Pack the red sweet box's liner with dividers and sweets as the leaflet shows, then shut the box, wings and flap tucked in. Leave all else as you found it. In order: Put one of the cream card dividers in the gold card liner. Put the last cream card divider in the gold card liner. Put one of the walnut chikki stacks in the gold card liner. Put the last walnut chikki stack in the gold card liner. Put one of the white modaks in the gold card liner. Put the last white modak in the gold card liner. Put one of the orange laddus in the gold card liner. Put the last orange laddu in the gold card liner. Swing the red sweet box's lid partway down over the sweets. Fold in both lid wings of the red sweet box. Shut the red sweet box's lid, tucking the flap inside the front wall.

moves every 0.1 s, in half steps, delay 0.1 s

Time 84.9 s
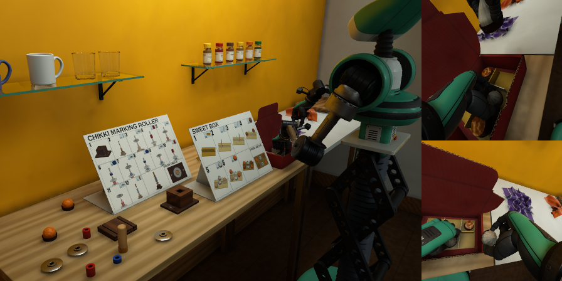C518 R614621685492598482457513589022t515521624i515571625m506545563r490543556l478542551e712590683 L598657667514599508520505402020t515477624i515431625m507455563r490457556l478458551e592611554

L500506500t500501500i500501500
Lt500502500i500500499
Lt500503500i500499499
Lt500503500i500498500
Lt500502500i500497500
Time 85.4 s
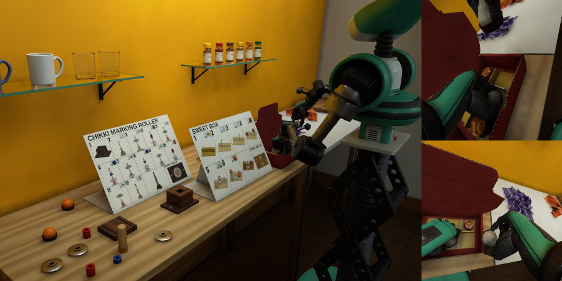C518 R614622685492598482457513589022t515521624i515571625m506545563r490543556l478542551e712590682 L598657667514599508520505402024t515481624i515429625m507455563r490457556l478458551e592611554

L500500498
L500486500
L498464500t500499500i500498500
L498434500i500498500m500501502r500501502l500500501
R496500497 L497416493t500500501m500501505r500502503l501502503
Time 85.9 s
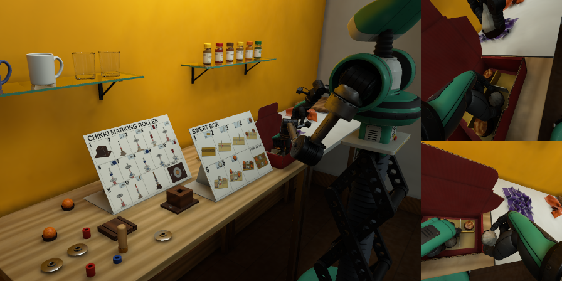C518 R614622685492598482457513589022t515521624i515571625m506545563r490543556l478542551e712590683 L598653667514599508520505402026t515481624i515426625m507455563r490457556l478458551e592610554

R479512492500506500500 L488412477m500500506r500502507l501502506
R456524485500514500500 L476422456t500502500i500498500m500500506r500501504l501501503
R433536479500520500500 L463440431m500500505l500500502
R417544475500522500500 L452458413t500502500i500498500m500501504r500500502l500500502
R412548472500524498500 L447468400t500503500i500497500m500501503
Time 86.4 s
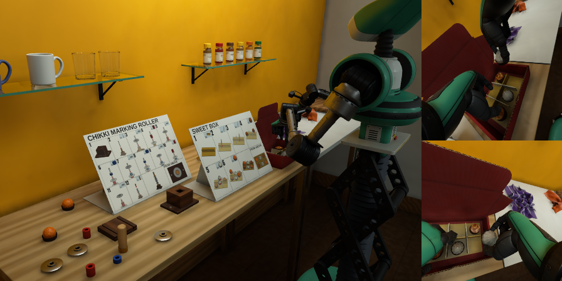C518 R604627682490598483466513593022t515521624i515571625m506545563r490543556l478542551e703596680 L592634656513599508520506402028t515483624i515424625m507456572r490459562l478460556e586608548

R416546471500524498500 L447472396r500500502
R427540475500522500500 L447472396t500503500i500497500r500500502l501500502
R443532480500518502500 L447470398
R467518489 L447470398t500504500i500496500
R489506496502504500500 L448472400t500502500i500498500r500501501l500501501
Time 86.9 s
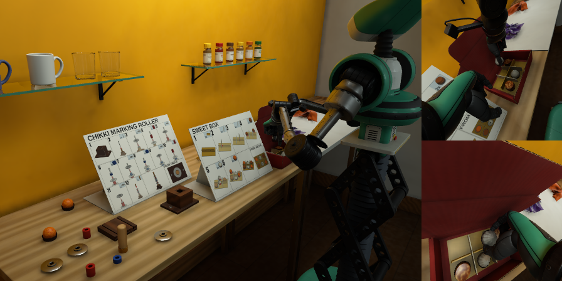C518 R585637677487598484484514598022t515521624i515571625m506545563r490543556l478542551e681604671 L578626630513599509520506402033t515486624i515420625m507457574r490459565l479460559e579601522

L454476413t500503500i500497500
L465480432
L480488459
hold
hold
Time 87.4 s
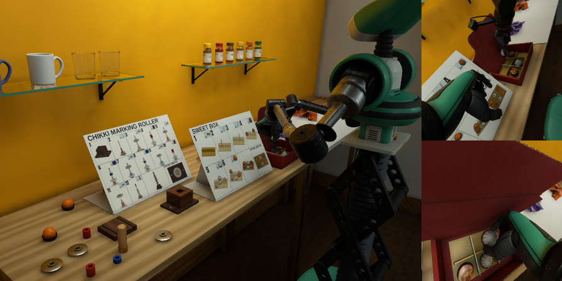C518 R585637676487598485485513598022t515521624i515571625m506545563r490543556l478542551e679604670 L570621613514599508520506402038t514490624i515417625m507457574r490460566l478461560e577586502

hold
R494518501500498500500 L500500500
R486538499
R488554498
R494558499500498502500
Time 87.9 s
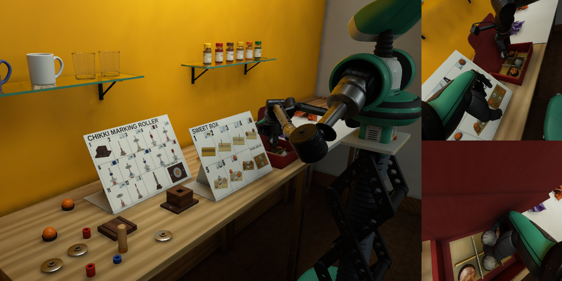C518 R583642677488598485484513598022t515521624i515571625m506545563r490543556l478542551e678605669 L570621613514599508520505402038t514490624i515417625m507457574r490460566l478461560e577586502

R498556500e507506495
R500550500
R502540500
R500530500
R500516500
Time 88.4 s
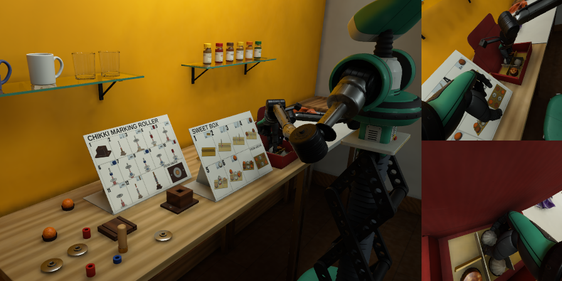C518 R582656677487598485483513598022t515521624i515571625m506545563r490543556l478542551e679607666 L570621613514599508520505402038t514490624i515417625m507457574r490460566l478461560e577586502

R500506500t501512497i501490498
Rt500504499i500497499
R500498500t500499500i500501500
Rt500498500i500501500
Rt500498500i500501500
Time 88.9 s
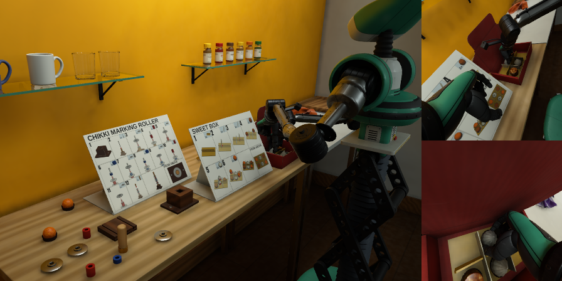C518 R582656677487598485483513598024t515519624i515573625m506545563r490543556l478542551e679607666 L569621613514599508520505402038t514490624i515417625m507457574r490460566l478461560e577586502

R500498500t500498500i500502500
Rt500497500i500503500
R500496500
R500484500i501502500
R500466500t500498500i501502500
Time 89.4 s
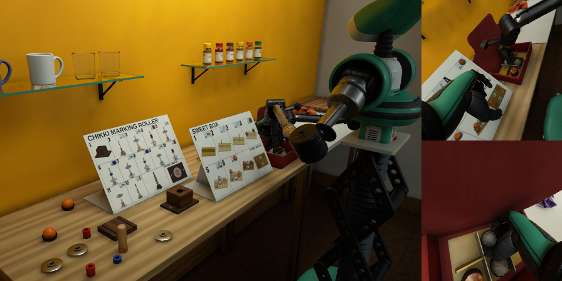C518 R582656677487598485483513598027t515517624i515575625m506545563r490543556l478542551e679607666 L569621613514599508520505402038t514490624i515417625m507457574r490460566l478461560e577586502

R500442502
R502422502t500500501
R509410504t500501500e497482524
R523406507
R542408512m500499505r500499504l500500503
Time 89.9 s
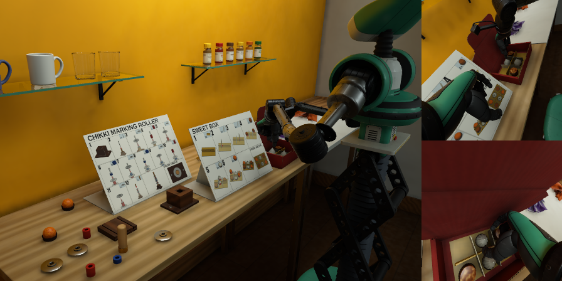C518 R584638677487598485483512598029t515516625i516577625m506545563r490543556l478542551e679605669 L569621613514599508520505402038t514490624i515417625m507457574r490460566l478461560e577586502

R560416514502498498500m500500506r500499503l500499503
R572422516m500500506r500498507l501498506
R576422517502498498500m500500506r500499504l500499503
R574422519504498501500m500499505l500500503
R569424524504498501500t500499500i500501500r500500502l500500502e549472532
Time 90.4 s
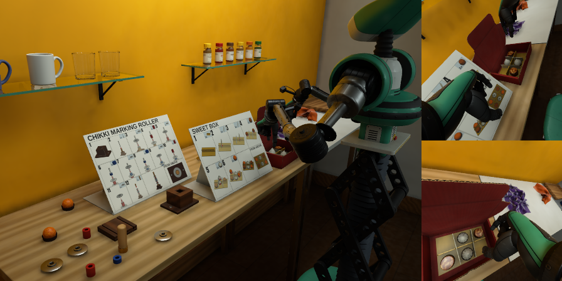C518 R600617681487598487482510598028t515517624i516577625m506544572r490541562l478540556e689601676 L570621613514599508520505402038t514490624i515417625m507457574r490460566l478461560e577586502

R550428536504496499500r500500502
R529430551506496499500t500498500i500502500r500500502
R503432566508494500500t500498500r500500502l501500501
R487434577510494502500t500497500i499503500
R479436584510494502500t500497500
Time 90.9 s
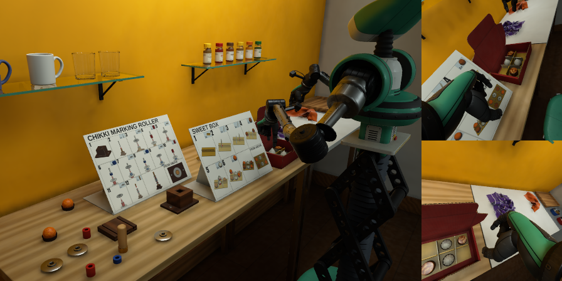C518 R608599693486599492478504597031t515515624i515578625m506543574r490541565l479540559e695593684 L570621613514599508520505402038t514490624i515417625m507457574r490460566l478461560e577586502

R477436585510494502500i500502500l500499501
R477436583510494502500t500497500i500503500
R478438579512496502500
R480446569510496502500t500497500i500503500
R485458556508496502500
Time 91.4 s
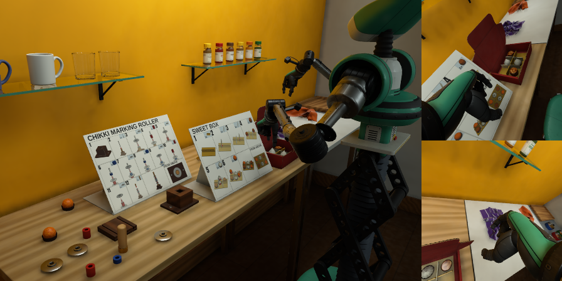C518 R602582716486599501473495596037t515511624i515583625m506543574r490541566l478539560e688583691 L569621613514599508520505402038t514490624i515417625m507457574r490460566l478461560e577586502

R492476531
hold
R500500500502500502500
hold
R500500500
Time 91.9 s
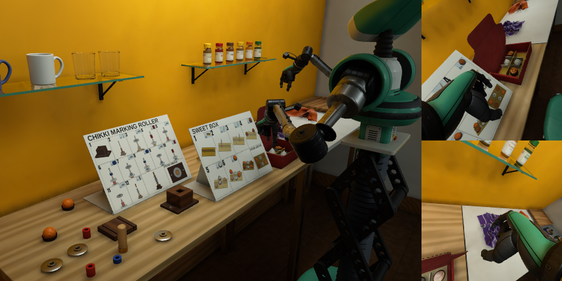C518 R601579720485599503472493596039t515510624i515584625m506543574r490541566l478539560e687581692 L570621613514599508520505402038t514490624i515417625m507457574r490460566l478461560e577586502

hold
B501502501
B502507502
B503512503
B503517504
B505522505
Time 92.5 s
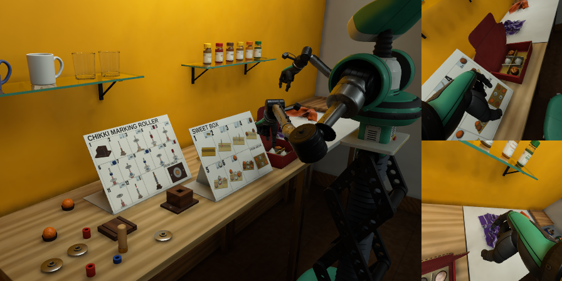C518 R598579718484599503472493596039t515510624i515584625m506543574r490541566l478539560e683581689 L567621611514599508521505402038t514490624i515417625m507457574r490460566l478461560e574586499

B506528507
B507533508
B508537509
B509541510
B510546511
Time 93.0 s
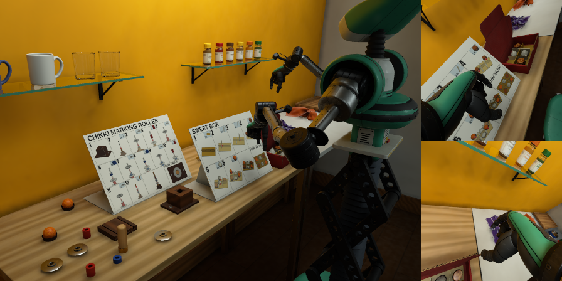C518 R584579707484599502470493595039t515510624i515584625m506543574r490541566l478539560e670581681 L555621600513599508523505403038t514490624i515417625m507457574r490460566l478461560e565586489

B511550512
B512554513
B512558514
B513561515
B514563516
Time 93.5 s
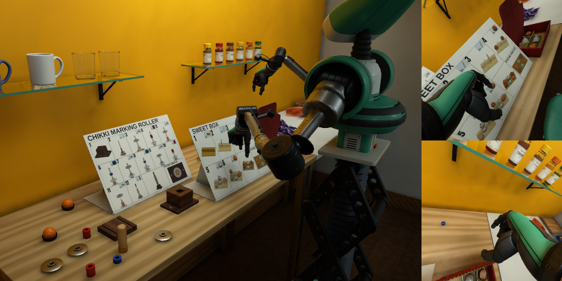C518 R558579687484599502465493594039t515510624i515584625m506543574r490541566l478539560e645581665 L534621578513599509527505404038t514490624i515417625m507457574r490460566l478461560e549586467

B514566516
B514569517
B515571517
B516572518
B516574518
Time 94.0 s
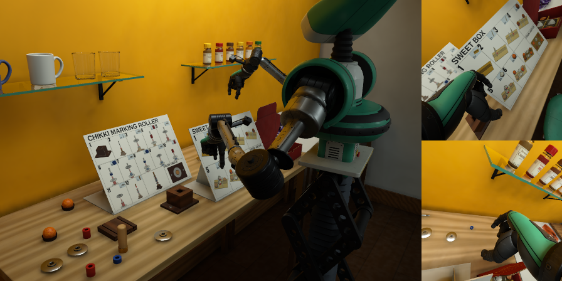C518 R521579655484599501459493591039t515510624i515584625m506543574r490541566l478539560e607581636 L505621545512599510533505406038t514490624i515417625m507457574r490460566l478461560e525586432

B515575518
B515575518
B516575518
B516575519
B516574518
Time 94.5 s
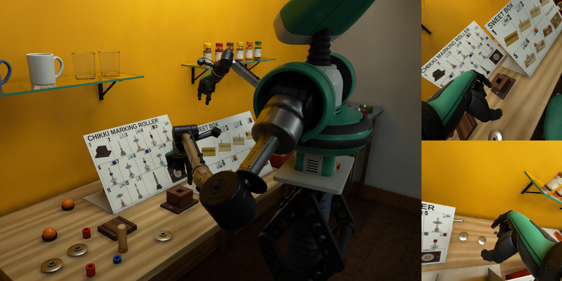C518 R490579623484599500454493589039t515510624i515584625m506543574r490541566l478539560e580581613 L480621513512599511539505408038t514490624i515417625m507457574r490460566l478461560e509586405

B515573518
B515572517
B515570517
B515568517
B514566517
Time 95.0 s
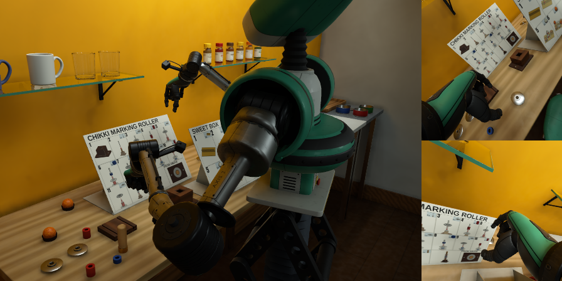C518 R456579584484599499448493585039t515510624i515584625m506543574r490541566l478539560e544581578 L454621473511599512545505411038t514490624i515417625m507457574r490460566l478461560e489586365

B513563516
B513560514
B512557513
B511553513
B511549512
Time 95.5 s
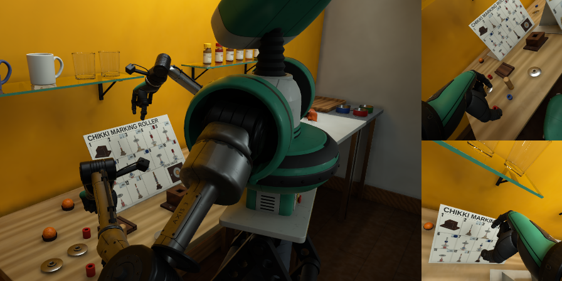C518 R434579556484599498444493583039t515510624i515584625m506543574r490541566l478539560e525581556 L437622445511599512549505413038t514490624i515417625m507457574r490460566l478461560e478586342

B510545511
B509541510
B508536509
B507531508
B506526507
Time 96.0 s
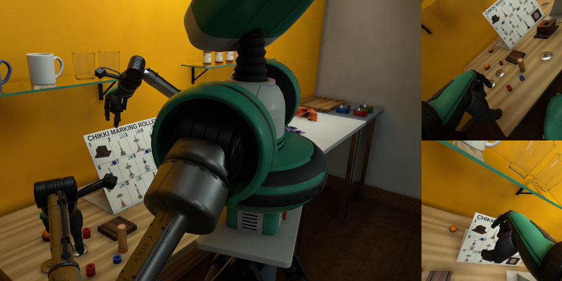C518 R416579531485599497441493580039t515510624i515584625m506543574r490541566l478539560e506581534 L424622420510599513553505415038t514490624i515417625m507457574r490460566l478461560e469586317

B505521505
B504516504
B502511503
B501506501
hold
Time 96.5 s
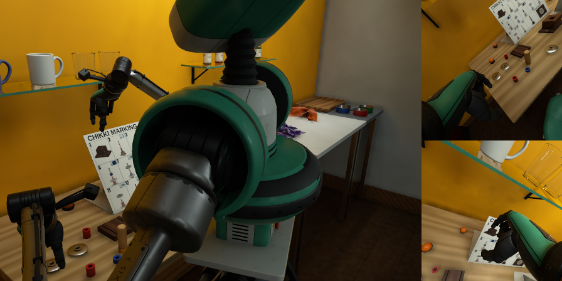C518 R410579521485599497439493579039t515510624i515584625m506543574r490541566l478539560e500581527 L419622411510599513554505416038t514490624i515417625m507457574r490460566l478461560e466586310

hold
hold
hold
hold
hold
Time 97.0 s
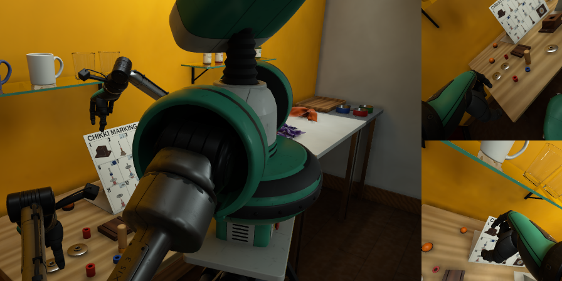C518 R410579522484599497439493579039t515510624i515584625m506543574r490541566l478539560e500581527 L419621411510599513554505416038t514490624i515417625m507457574r490460566l478461560e466586310

hold
hold
R490528498509496498500
R479560494520490494500
R469590490528486491500
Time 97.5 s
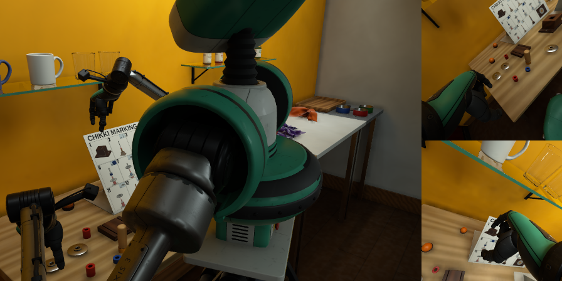C518 R409583522486599501438491578039t515510624i515584625m506543574r490541566l478539560e501582526 L419621411510599513554505416038t514490624i515417625m507457574r490460566l478461560e466586310

R465602489535484491500
R464612489537484489500
R464614489537482489500
R461614490535482491500
R458612496530484492500e483518474
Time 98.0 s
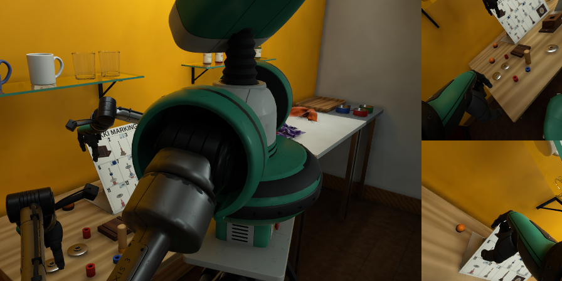C518 R401606520493596526427477565039t515510624i515584625m506543574r490541566l478539560e500587523 L419621411510599513554505416038t514490624i515417625m507457574r490460566l478461560e466586310

R449600508513488494500
R438584526492492498500
R426568544467496504500
R419554557452500507500
R426542557452502507500
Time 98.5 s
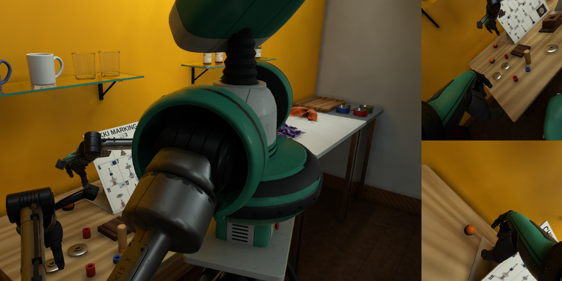C518 R386630525495596528421479557039t515510624i515584625m506543574r490541566l478539560e493590515 L419621411510599513554505416038t514490624i515417625m507457574r490460566l478461560e466586310

R440532545460502508500
R465518524474502507500
hold
hold
hold
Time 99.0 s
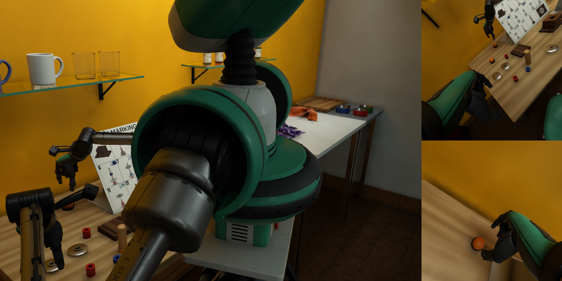C518 R373637533492600500422493562039t515510624i515584625m506543574r490541566l478539560e482585510 L419622411510599513554505416038t514490624i515417625m507457574r490460566l478461560e466586310

R500498502
hold
R500514502
R500542500
R500564498t500502500i500499500
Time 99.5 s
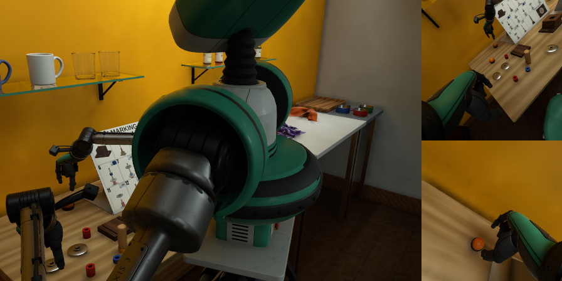C518 R373638533491600500422493562039t515510624i515584625m506543574r490541566l478539560e482585510 L419621411510599513554505416038t514490624i515417625m507457574r490460566l478461560e466586310

R500572498
R500564500
R500550500t500506500i500495500l500500499
R500530500t500502500i500498500l501500500
R500514498t500504500i500495500
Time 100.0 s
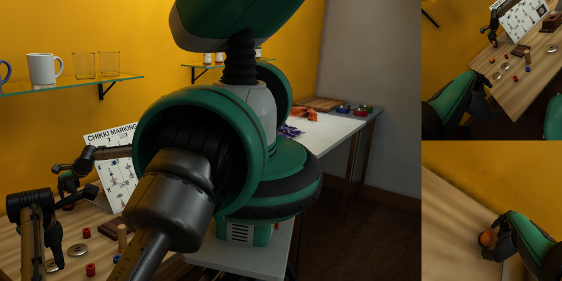C518 R373654533491600500422493562033t515514624i515581625m506543574r490541566l478539559e478586502 L419622411510599513554505416038t514490624i515417625m507457574r490460566l478461560e466586310

Rt500504500i500495500
R500500500
Rt500504500i500495500
R500502500t500504500i500495500
Ri500495500
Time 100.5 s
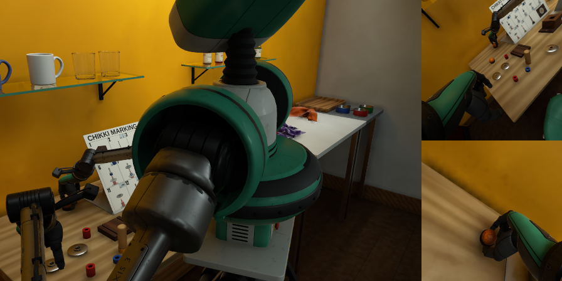C518 R373655534491600500422493562026t515518624i515575625m506543574r490541566l479539560e477586502 L419621411510599513554505416038t514490624i515417625m507457574r490460566l478461560e466586310

Rt500504500i500495500
Rt500501500i500497500
Rt501506499i501493499m500500499r500500499l500500498
Rm500500497r500500497
R500492500t501508499i501491498l500500497
R500480500m500500497r500500497
R500458502r500501498l500501498
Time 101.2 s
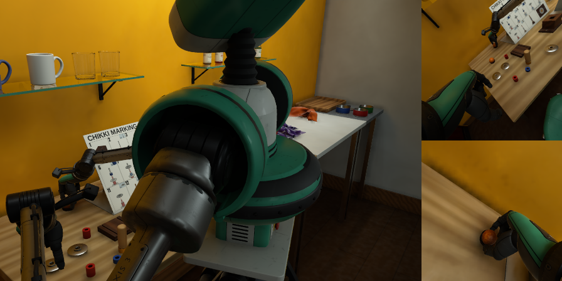C518 R373655534491600500422493562020t515522624i515571625m506543571r490540563l479539558e477586502 L419622411510599513554505416038t514490624i515417625m507457574r490460566l478461560e466586310

R499436504t500509499i500492499m500501498r500501498
R500420498t501510498i501491498m500501498r500501498l500501498e519492536
R506412491t500511498i501489498m500500497r500501497l500501498e521490539
R515422474t501513497i502487497m500500497l500501498
R528444451
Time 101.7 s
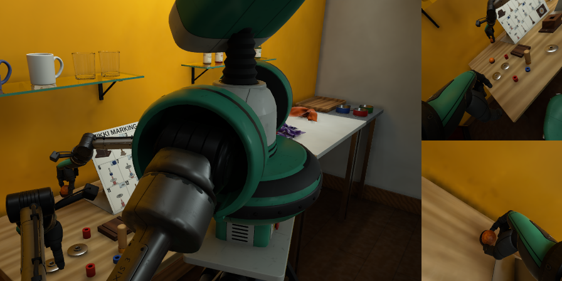C518 R373639533491600500422492562020t515522624i515570625m506544568r490542560l478540554e483586510 L419621411510599513554505416038t514490624i515417625m507457574r490460566l478461560e466586310

R541468429t501515497i502485497m500501498r500501498l500501498
R550484414
R555494407m500501498r500501498l500501498
R556498403
R556500403e529522500
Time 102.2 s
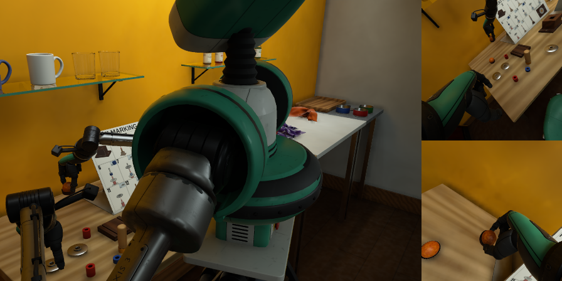C518 R386631512490600500422492562020t515523624i515570626m506545564r490543557l478542552e495593514 L419622411510599513554505416038t514490624i515417625m507457574r490460566l478461560e466586310

R556500403
R550500410500500498500
R542498423
R529500447
R513500474
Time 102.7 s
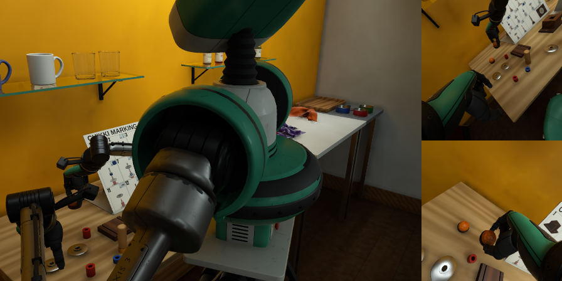C518 R398631490490600501422492562020t515523624i515570626m506545564r490543556l478542551e500598512 L419621411510599513554505416038t514490624i515417625m507457574r490460566l478461560e466586310

hold
hold
hold
B500498496
B499491484
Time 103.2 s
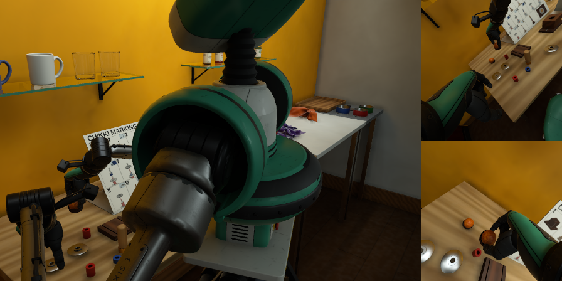C518 R399632488491600500422493562020t515523624i515570626m506545564r490543556l478542551e500598512 L419621411510599513554505416038t514490624i515417625m507457574r490460566l478461560e466586310

B497480467
B495470450
R508500512498500500500 B493463438
B492460431
B492459430
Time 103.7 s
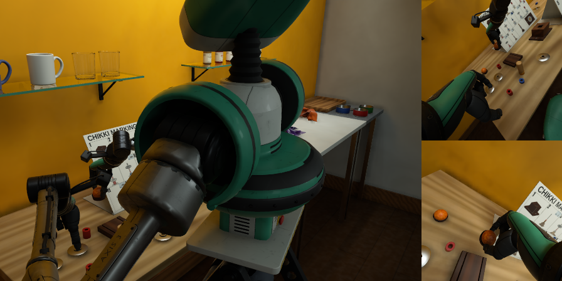C518 R418632517492600502432493573020t515523624i515570626m506545564r490543556l478542551e525598526 L426622438512599511541505409038t514490624i515417625m507457574r490460566l478461560e456586334

R501498496 B493462435
B494467444
B496476458
B498486475
hold
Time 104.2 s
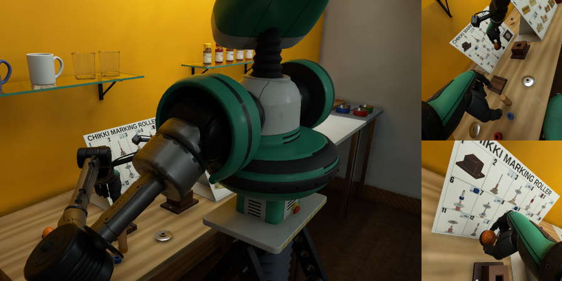C518 R449632549492600503448493585020t515523624i515570626m506545564r490543556l478542551e551598536 L441621469513599508522505403038t514490624i515417625m507457574r490460566l478461560e450586358

R493498493
hold
hold
hold
hold
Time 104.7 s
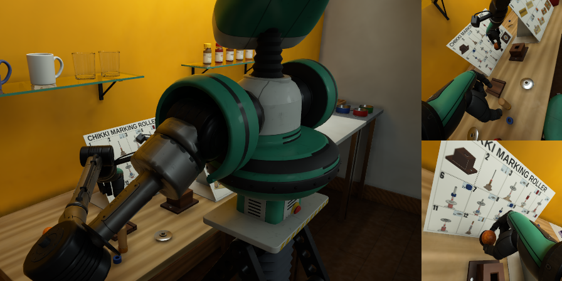C518 R449631549492600503448493585020t515523624i515570626m506545564r490543556l478542551e551598536 L441622469514599508521505402038t514490624i515417625m507457574r490460566l478461560e450586359

hold
hold
hold
hold
L480504506498486502500
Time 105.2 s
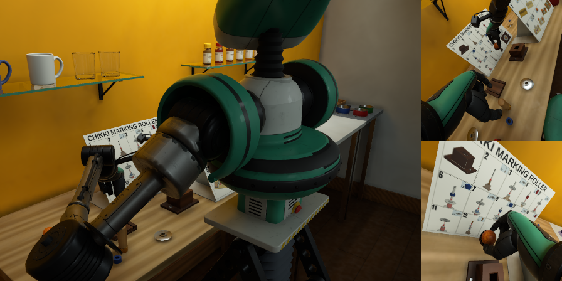C518 R449631549492600503448493585020t515523624i515570626m506545564r490543556l478542551e551598536 L441622470514599508522505402038t514490624i515417625m507457574r490460566l478461560e450586359

L457510512496470501500
L435516518494456501500
L424518522493448503500
L416518522493444503500
L414518522493442503500
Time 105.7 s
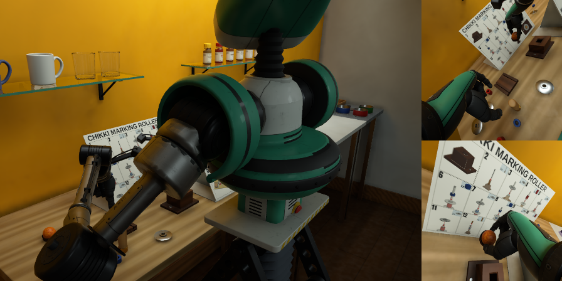C518 R449632549492600503448493585020t515523624i515570626m506545564r490543556l478542551e551598536 L427625474510599508551501414038t514490624i515416625m507457574r490460566l478461560e450593368

L414518522493442505500
L414520524491442504500
L414520524491442504500
L414520524491442504500
L414520524493442505500
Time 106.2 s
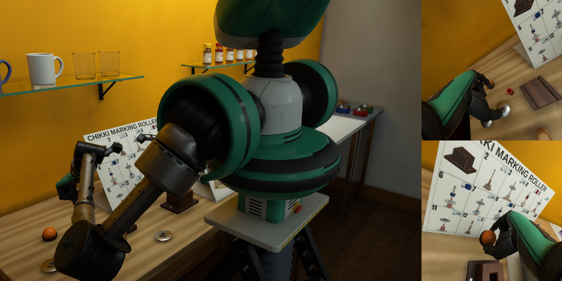C518 R449631549492600503448493585020t515523624i515570626m506545564r490543556l478542551e551598536 L405631479506600504586497450038t514490624i515416625m507457574r490460566l478461560e448600387

L414518524493442505500
L414518524491442504500
L418518522491444504500
L429516521493450505500
L444512515495460503500
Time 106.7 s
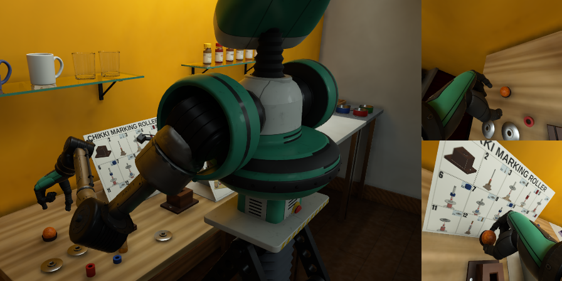C518 R449631549492600503448493585020t515523624i515570626m506545564r490543556l478542551e551598536 L386635485504600499600496493038t514490624i515416625m507457574r490460566l478461560e446599406

L468506508497478504500
L487502502
L498500498500498502500
hold
L500502500
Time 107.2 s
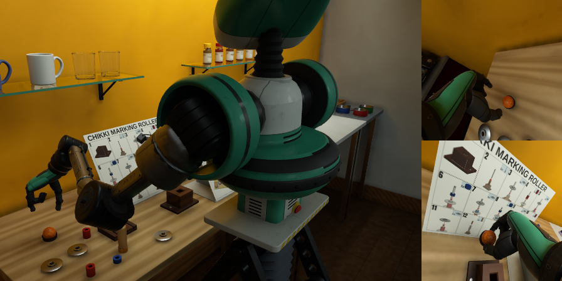C518 R449631549492600503448493585020t515523624i515570626m506545564r490543556l478542551e551598536 L378637487502600497599498512038t514490624i515416625m507457574r490460566l478461560e445595416

L500520500
L502540500
L502558498
L502566498t500498500i500502500
L502564498t501494500i501506500m500500499r500500499l501499499
